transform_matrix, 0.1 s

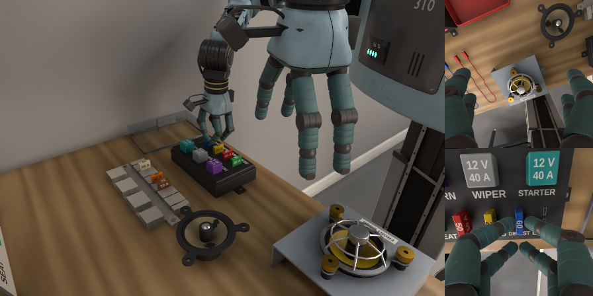R 375 -269 912, 2 -2 -100, 39 -92 3, 9, tips 19 -11 129, 19 14 131, -19 8 130, -19 -9 130. L 377 164 1156, 0 0 -100, 0 -100 0, 112, tips 19 66 131, 19 -66 131, -19 -66 131, -19 66 131. Base. Camera 536 452 1328, -21 -83 -52, -97 24 1
right matrix: 0.923 0.385 0.016 0.375 0.386 -0.922 -0.024 -0.269 0.006 0.029 -1.000 0.912; gripper: 0.009; thumb: 0.019 -0.011 0.129; index: 0.019 0.014 0.131; middle: -0.019 0.008 0.130; ring: -0.019 -0.009 0.130
left matrix: 1.000 0.001 -0.002 0.377 0.001 -1.000 0.001 0.164 -0.002 -0.001 -1.000 1.156; gripper: 0.112; thumb: 0.019 0.066 0.131; index: 0.019 -0.066 0.131; middle: -0.019 -0.066 0.131; ring: -0.019 0.066 0.131
base: 0.000 0.000 0.000

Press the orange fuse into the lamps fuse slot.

right matrix: 0.923 0.386 0.015 0.403 0.386 -0.922 -0.024 -0.253 0.005 0.028 -1.000 0.936; gripper: 0.008; index: 0.019 0.013 0.131
left matrix: 1.000 0.001 -0.002 0.377 0.001 -1.000 0.000 0.165 -0.002 0.000 -1.000 1.156
